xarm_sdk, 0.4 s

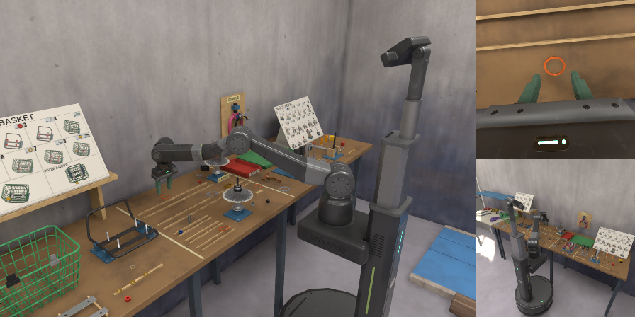R 777 346 44, 15 0 -99, 0 100 0, 52. Base. Camera -481 1251 812, 61 -70 -38, -76 -65 -1
arm.set_servo_cartesian([777.1, 346.4, 44.1, 179.8, 8.6, -180.0])
arm.set_gripper_position(402)
base.move(0.0, 0.0, 0.0)

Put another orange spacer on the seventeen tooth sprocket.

arm.set_servo_cartesian([776.9, 346.2, 37.6, 179.8, 8.6, -179.9])
base.move(0.0, 0.1, 0.0)
